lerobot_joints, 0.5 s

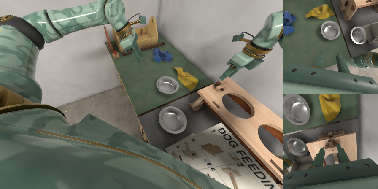R joints 93 28 -80 69 -136 119 -50, 585 -200 240, 0 1 -100, 77 -64 0, 40. L joints 94 59 -84 103 -100 82 -52, 504 220 262, 14 -45 -88, -94 -33 2, 38. Torso joints 350. Base. Camera 124 30 573, 48 23 -84, 43 -90 0
{"right_j1.pos": 92.7, "right_j2.pos": 28.4, "right_j3.pos": -79.9, "right_j4.pos": 69.4, "right_j5.pos": -135.9, "right_j6.pos": 118.8, "right_j7.pos": -50.3, "right_grip.pos": 36, "left_j1.pos": 93.8, "left_j2.pos": 58.6, "left_j3.pos": -83.8, "left_j4.pos": 102.7, "left_j5.pos": -100.2, "left_j6.pos": 82.4, "left_j7.pos": -51.8, "left_grip.pos": 34, "t1.pos": 350.4, "forward.pos": 0.0, "left.pos": 0.0, "turn_left.pos": 0.0}

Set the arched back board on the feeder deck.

{"right_j1.pos": 92.8, "right_j2.pos": 28.7, "right_j3.pos": -79.9, "right_j4.pos": 69.7, "right_j5.pos": -135.8, "right_j6.pos": 118.9, "right_j7.pos": -50.3, "right_grip.pos": 36, "left_j1.pos": 93.9, "left_j2.pos": 58.6, "left_j3.pos": -83.8, "left_j4.pos": 102.9, "left_j5.pos": -100.3, "left_j6.pos": 82.4, "left_j7.pos": -51.6, "left_grip.pos": 34, "t1.pos": 350.4, "forward.pos": -7.9, "left.pos": 3.1, "turn_left.pos": -2.9}
